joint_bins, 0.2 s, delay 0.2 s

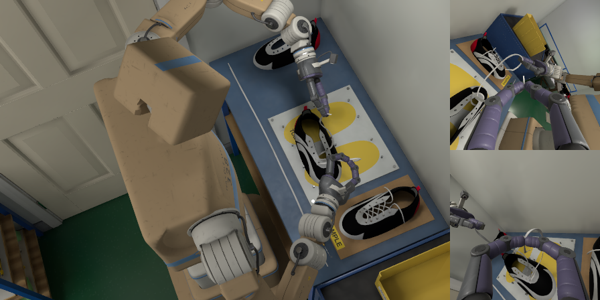R joints 4 33 -38 119 -5 -20 153, 429 -84 251, 74 64 -19, 46 -69 -56, 0, tips 0 -7 130, 0 6 131. L joints 80 41 -98 90 -20 37 -149, 416 52 306, -7 -93 -37, -52 -28 81, 0, tips 0 7 147, 0 -9 148. Torso joints 620. Base. Camera 51 -580 1660, 5 43 -90, 92 -37 -12

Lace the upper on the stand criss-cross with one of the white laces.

128 128 128 128 128 128 128 0 128 128 128 128 128 128 97 135 125 164 153 79 116 0 128 128 128 128 128 128 128 128 128 128
